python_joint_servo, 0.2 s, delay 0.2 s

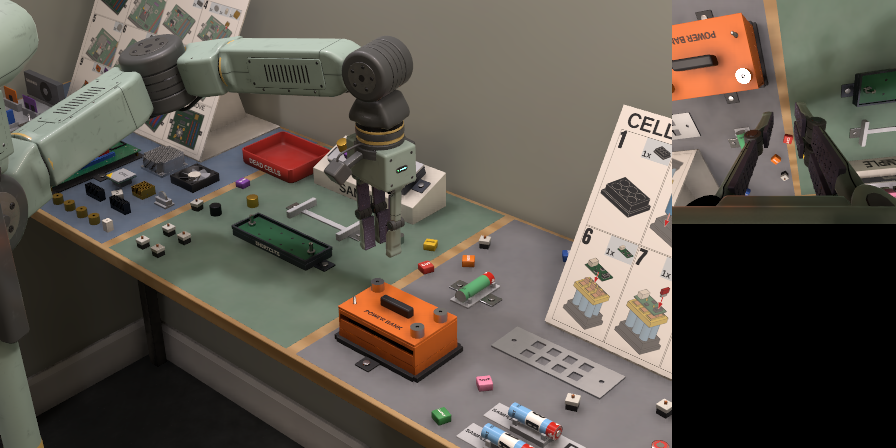R joints 3 97 80 96 82 99 107, 553 -410 90, 1 -1 -100, 46 89 0, 27. Torso joints 563. Base. Camera -648 -953 856, 78 40 -49, 43 -90 -5
arm.servo_j([0.055, 1.692, 1.388, 1.671, 1.439, 1.735, 1.874])
arm.gripper.move(0.027)
torso.move(0.563)
base.move(0.000, 0.000, 0.000)

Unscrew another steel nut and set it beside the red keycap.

arm.servo_j([0.130, 1.718, 1.384, 1.740, 1.395, 1.728, 2.514])
